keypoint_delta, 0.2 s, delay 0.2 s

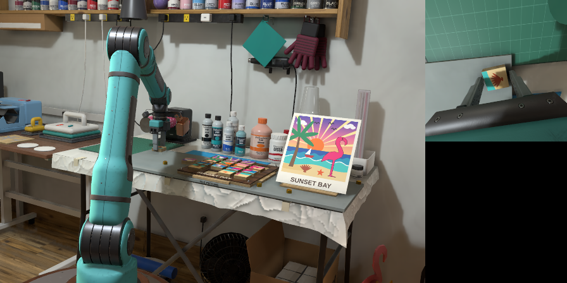R -218 403 1910, 0 100 0, 36 0 93, 57. Camera 440, 1 19 98, 100 -5 0

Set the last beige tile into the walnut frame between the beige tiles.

R501493500506501518492501482
